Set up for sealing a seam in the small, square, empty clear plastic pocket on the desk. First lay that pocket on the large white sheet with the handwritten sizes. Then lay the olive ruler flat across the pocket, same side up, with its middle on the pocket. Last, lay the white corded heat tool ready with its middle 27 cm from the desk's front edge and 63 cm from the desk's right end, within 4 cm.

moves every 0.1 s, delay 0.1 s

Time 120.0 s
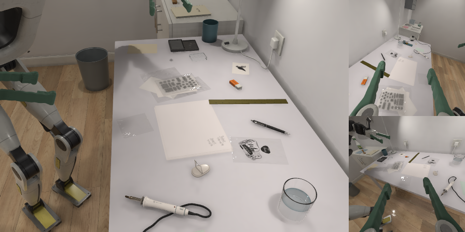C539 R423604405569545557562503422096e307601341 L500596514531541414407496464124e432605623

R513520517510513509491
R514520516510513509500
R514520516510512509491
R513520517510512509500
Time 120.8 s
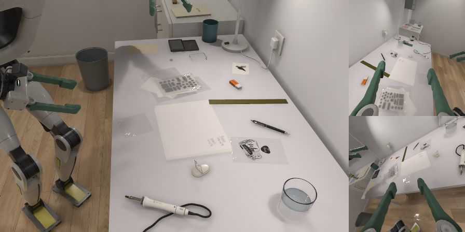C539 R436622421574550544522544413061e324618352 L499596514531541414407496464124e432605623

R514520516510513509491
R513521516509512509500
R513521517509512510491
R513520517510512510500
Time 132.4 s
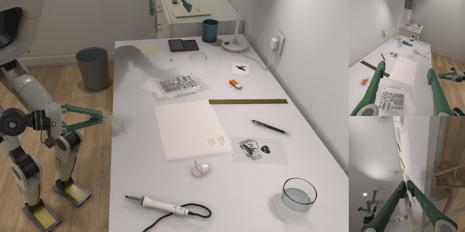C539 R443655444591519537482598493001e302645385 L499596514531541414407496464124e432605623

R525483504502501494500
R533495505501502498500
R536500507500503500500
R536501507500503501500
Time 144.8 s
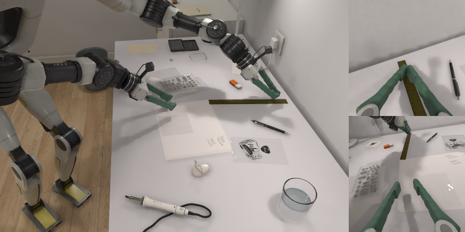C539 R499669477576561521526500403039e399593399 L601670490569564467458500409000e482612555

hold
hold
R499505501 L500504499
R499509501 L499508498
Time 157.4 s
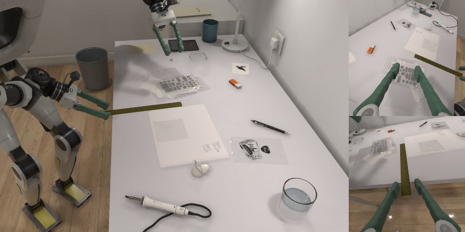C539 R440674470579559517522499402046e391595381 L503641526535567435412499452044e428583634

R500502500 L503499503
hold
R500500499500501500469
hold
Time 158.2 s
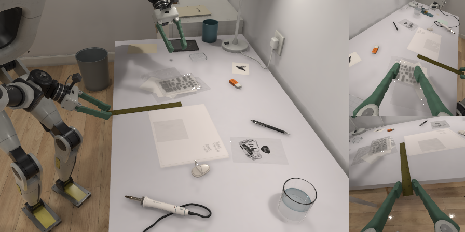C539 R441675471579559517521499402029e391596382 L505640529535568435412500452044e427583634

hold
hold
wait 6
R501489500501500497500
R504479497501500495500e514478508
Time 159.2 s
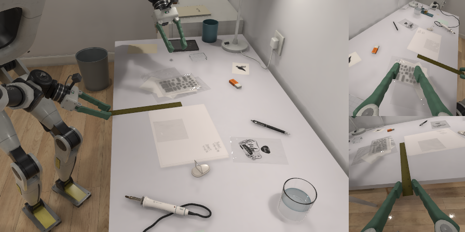C539 R441675470579559517521500402028e392593384 L505640529535568435412500452044e427583634

R514480487e494491484
R524487475e471510462
R529491468501501501500e465511458 L500499498
R529493467e472503467 L500499499
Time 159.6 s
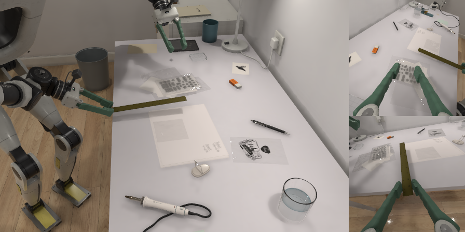C539 R448668464581556517521499402028e384594372 L505640529535568435412500452044e427583634

R530493469500500501500e480495475
R529493469499500502500e486492481
R529495468499501502500e491490486
R527499469500501502500e495490490
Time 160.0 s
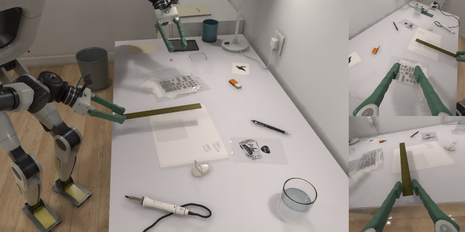C539 R459665452580558516520500402028e379592364 L506640529535568435412500452044e428583634

R520510478500501502500
R511520489500500503500
R504520496499500502500
R501514499
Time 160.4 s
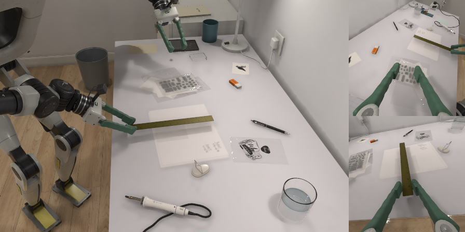C539 R468670442578561515519500402028e377592363 L506640529535568435412500452044e428583634

R500507500
hold
hold
hold
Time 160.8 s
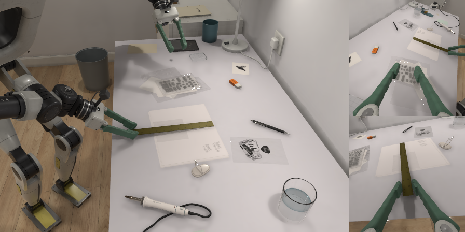C539 R468673442578561515519499402028e378593364 L506640529535568435412500452044e428583634

R499500500500500501516
hold
hold
hold
hold
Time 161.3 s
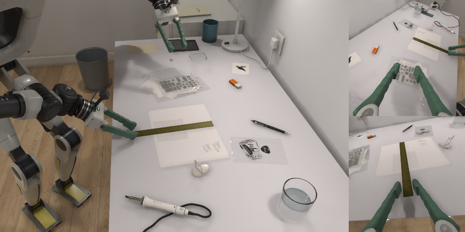C539 R468673442577562515519500402039e378592363 L506640529535568435412500452044e428583634

hold
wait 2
R498490500500500499500
R496479497500501499500
R498474485500503500500
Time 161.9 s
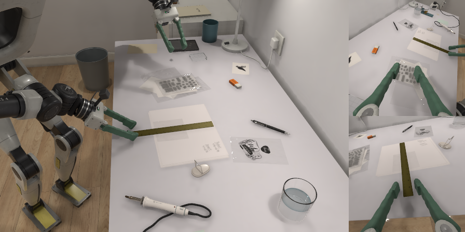C539 R467672442577562515519500402044e377592363 L506640529535568435412500452044e428583634

R502476472500505501500 L500500500
R509484459500507502500e490483485
R514491452500509502500e491485487
R516495450501510503500e492489490
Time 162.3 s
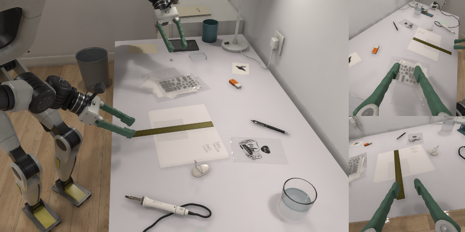C539 R469661428578562508511500401044e373584356 L506640529535568435412500452044e428583634

R516495449501510503500e492491491
R516495449500510503500e495489493
R516495449500510503500
R516494449500510503500
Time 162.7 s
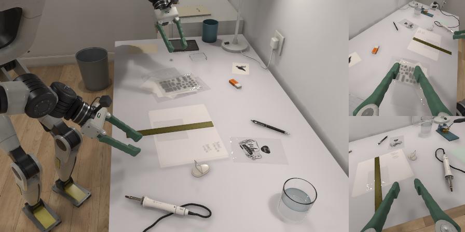C539 R477659406576565497496501400044e370580352 L506640529535568435412500452044e428583634

R515495449500510503500
R516495449500510503500
R516496450500510503500
R517501454500509502500
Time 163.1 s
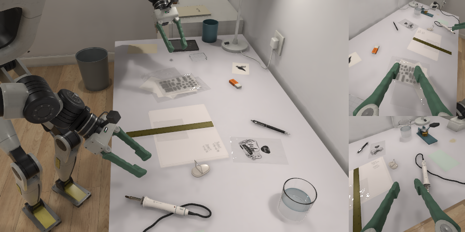C539 R484657384571569487481501402044e370577351 L506640529535568435412500452044e428583634

R518508461500508502500
R517515473499506501500
R514518484
R509517493
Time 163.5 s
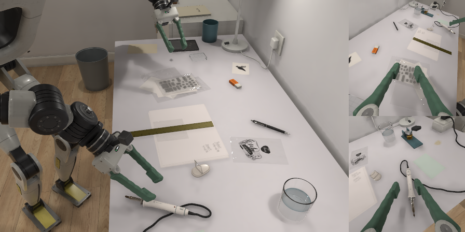C539 R491661370568570480472500404044e373580355 L506640529535568435412500452044e428583634

R506511498500500500500
R503505500
hold
R500500500
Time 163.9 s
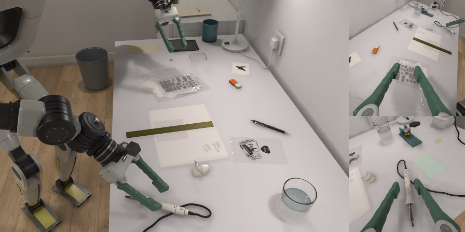C539 R493665369568571480471500404044e375582357 L506640529535568435412500452044e428583634

hold
R501502500
R503509500e504502504
R505517500500499500500
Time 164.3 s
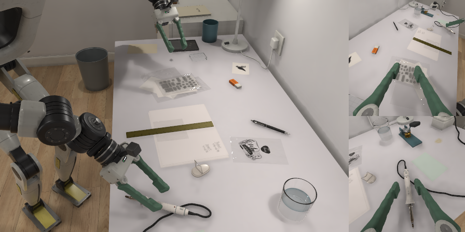C539 R494667368568571480471500404044e375582357 L506640529535568435412500452044e428583634

R505517500
R504513500
R502506500
hold
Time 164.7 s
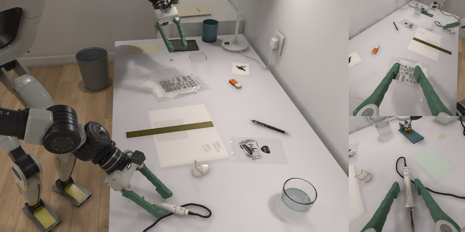C539 R496672369568571481472500404044e377585360 L506640529535568435412500452044e428583634

hold
R500500500500500500460
R500500500500500500460
R500500500500500500460
R500500500500500500460
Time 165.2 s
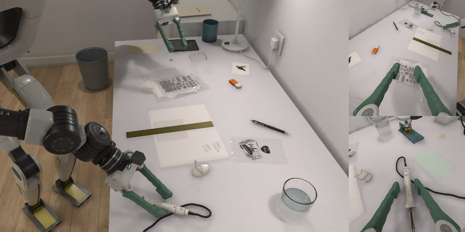C539 R496672369568570480472500404033e377585360 L506640529535568435412500452044e428583634

R500500500500500500467
hold
hold
hold
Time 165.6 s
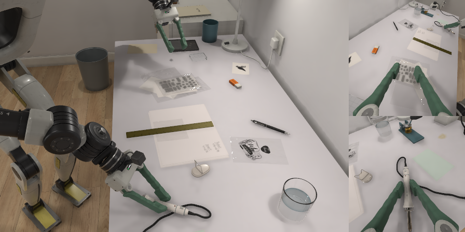C539 R496672369568570480472500404017e377585360 L506640529535568435412500452044e428583634

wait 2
R500491500
R500481500
R500471502
R500466506
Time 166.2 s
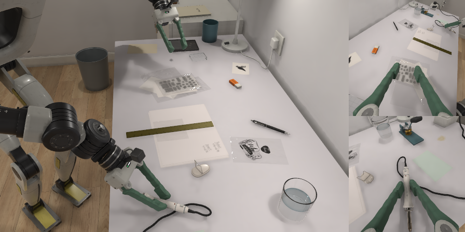C539 R496669368568570480472500404017e377583359 L506640529535568435412500452044e428583634

R500466513500499500500
R501470521500498501500
R501479525500497501500
R501486526500497500500
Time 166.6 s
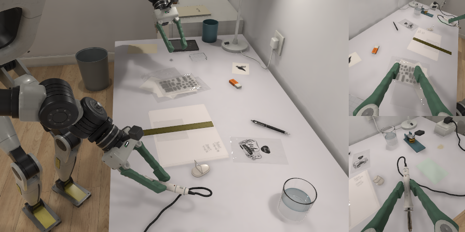C539 R495655374569570482474500403017e377576357 L506640529535568435412500452044e428583634

R500492521e506493504
R500494516500498500500e506493504
R500497509e502499502
Re501500501
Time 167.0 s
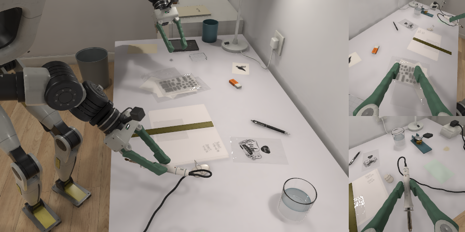C539 R496650383569571484478500403017e379573358 L506640529535568435412500452044e428583634

hold
hold
hold
Re496512499
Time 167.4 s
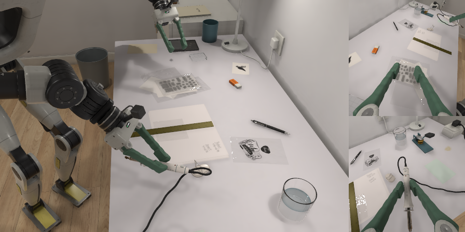C539 R496651384569571484478500403017e379573359 L506640529535568435412500452044e428583634

Re494521499
Re493524500
Re493524501
Re494524502
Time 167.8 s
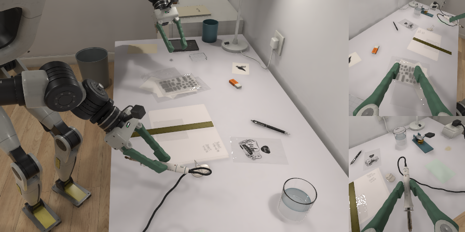C539 R496650384569571484478500402017e377582359 L506640529535568435412500452044e428583634

Re494524503
Re494523504
Re494523506
Re494524507
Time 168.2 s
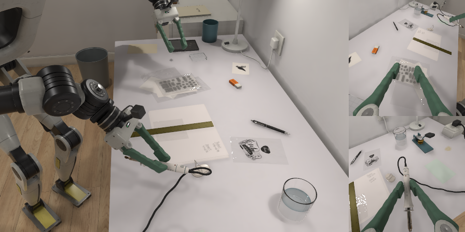C539 R496650384569571484478500402017e374592360 L506640529535568435412500452044e428583634

Re495523508
Re495523508
R501500503e497520509
R501500512500501499500e502513510
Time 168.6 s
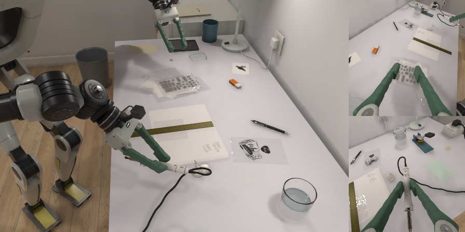C539 R496651384569571485478500402017e372602364 L506640529535568435412500452044e428583634

R502499522e507507511
R503499532500501500500
R503500538500502500500
R505500541
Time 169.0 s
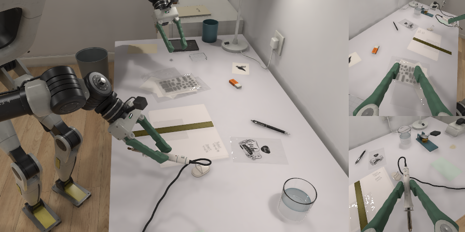C539 R497650397569570483476501403017e377605370 L506640529535568435412500452044e428583634

R507501540500502500500
R513501538
R519503535500502500500
R527503527499502500500
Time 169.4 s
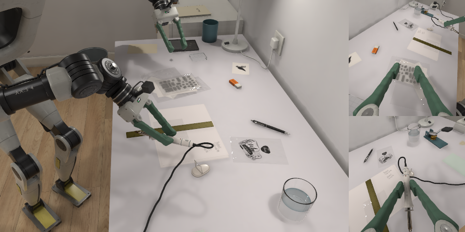C539 R502651413568571481473501404017e385605382 L506640529535568435412500452044e428583634

R533506519500502500500
R535512512
R532519507500501499500
R524527503
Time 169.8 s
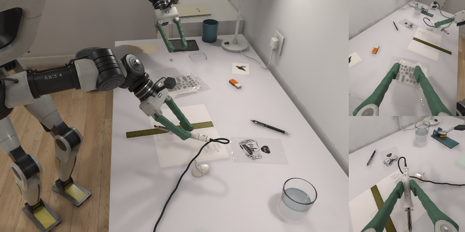C539 R515655419567571480471500404017e393600392 L506640529535568435412500452044e428583634

R515531501
R506530500500500499500
R501525499
R499518500
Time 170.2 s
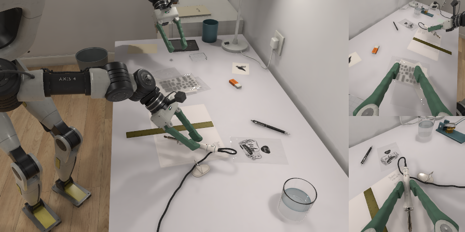C539 R520669420568571479470500404017e397601402 L506640529535568435412500452044e428583634

R499512500
hold
hold
hold
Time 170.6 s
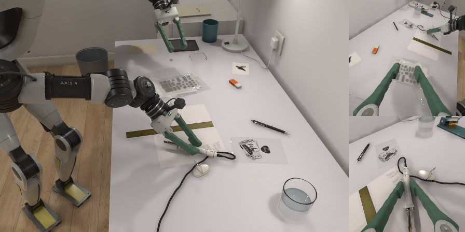C539 R520672420568570479470500404017e397602403 L506640529535568435412500452044e428583634

R500500499500500500521
hold
hold
hold
hold
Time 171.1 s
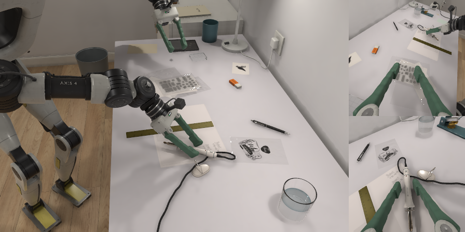C539 R520672420568570479470500404038e397602403 L506640529535568435412500452044e428583634

hold
R500497500
R498486501
R494475501500500500505
R484466499
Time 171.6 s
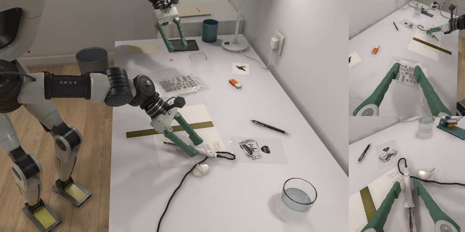C539 R519668420568570479471500404038e396601400 L506640529535568435412500452044e428583634

R474463496500500501511
R464464493
R457468491501500500506e475518472
R456471490e474523480
